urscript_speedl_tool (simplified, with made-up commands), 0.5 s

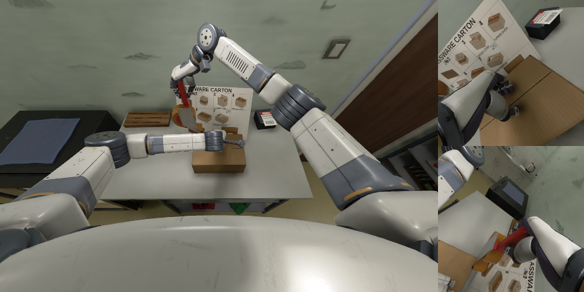R -137 385 491, -7 100 0, -100 -7 -1, 16, tips 16 35 123, 20 65 125, 4 67 125, -12 57 120, -27 63 109. L 12 628 402, 1 100 0, -13 1 -99, 36, tips 16 -22 124, 21 -73 125, 4 -73 125, -12 -76 122, -28 -78 109. Base. Head 0 57. Camera 747, 0 84 54, 100 0 0

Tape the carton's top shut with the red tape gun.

right: speedl(in_tool([0.151, 0.134, 0.058, 0.05, 0.00, 0.00]), a=5)
right: rq_move(252)
right: set_thumb([0.000, 0.000, 0.000])
right: set_index([0.000, 0.000, 0.000])
right: set_middle([0.000, 0.000, 0.000])
right: set_ring([0.000, 0.003, 0.000])
right: set_little([0.000, 0.000, 0.000])
left: speedl(in_tool([0.000, 0.000, 0.000, 0.00, 0.00, 0.00]), a=5)
left: rq_move(148)
left: set_thumb([0.000, 0.000, 0.000])
left: set_index([0.000, 0.000, 0.000])
left: set_middle([0.000, 0.000, 0.000])
left: set_ring([0.000, 0.000, 0.000])
left: set_little([0.000, 0.000, 0.000])
set_base([0.000, 0.000, 0.000])
set_head([0.00, 0.00])
